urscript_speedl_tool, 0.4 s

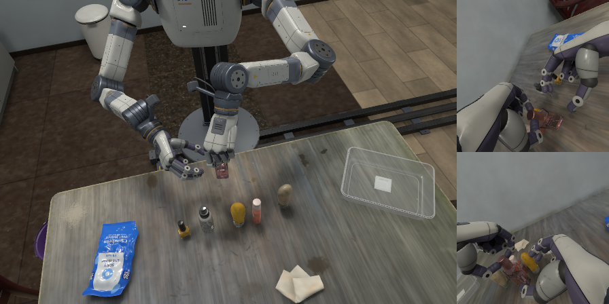R -121 716 509, 90 42 -9, -9 0 -100, 51, tips 15 14 124, 23 80 125, 6 81 125, -10 40 66, -22 39 60. L -58 696 499, 13 99 -6, 41 0 91, 6, tips 18 -32 106, 18 -61 108, 6 -45 63, -10 -43 56, -22 -42 51. Base. Camera 888, -5 80 60, 100 6 0

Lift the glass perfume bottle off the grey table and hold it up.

speedl(in_tool([0.000, 0.000, 0.001, 0.00, 0.00, 0.00]), a=5) # right
rq_move(117) # right
set_thumb([0.000, 0.000, 0.000]) # right
set_index([0.000, 0.000, 0.000]) # right
set_middle([0.000, 0.000, 0.000]) # right
set_ring([0.000, 0.000, 0.000]) # right
set_little([0.000, 0.000, 0.000]) # right
speedl(in_tool([0.001, 0.001, 0.000, 0.00, 0.00, 0.00]), a=5) # left
rq_move(255) # left
set_thumb([0.000, 0.000, 0.000]) # left
set_index([0.000, 0.000, 0.000]) # left
set_middle([0.000, 0.000, 0.000]) # left
set_ring([0.000, 0.000, 0.000]) # left
set_little([0.000, 0.000, 0.000]) # left
set_base([0.000, -0.001, 0.000])
